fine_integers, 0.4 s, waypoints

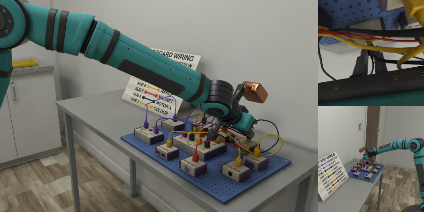R 612 -713 827, 65 -37 -67, 50 87 0, 14. Camera -285 -760 1199, 88 35 -31, 37 -93 0
61240,-71336,82733,5942,22381,-2682,1385

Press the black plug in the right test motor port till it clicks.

61377,-71343,81178,5949,22403,-2686,0
